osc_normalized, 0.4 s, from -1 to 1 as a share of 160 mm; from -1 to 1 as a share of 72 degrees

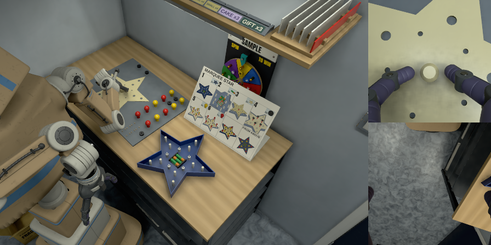R 347 -21 344, 0 0 -100, 0 100 0, 126, tips 0 -74 146, 0 74 147. L -75 674 30, -5 54 -84, 100 10 0, 34, tips 0 26 146, 0 -25 146. Base. Camera 718 -253 1158, -25 58 -77, 91 41 1

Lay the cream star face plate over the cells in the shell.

[0.000, 0.000, 0.000, 0.000, 0.000, 0.000, -1.00, 0.000, 0.000, 0.000, 0.000, 0.000, 0.000, -0.004, -0.003, -0.011, 0.000, 0.000, 0.000, 0.70, 0.000, -0.022, 0.000, 0.000, 0.026, 0.000, 0.000, 0.000, 0.000]
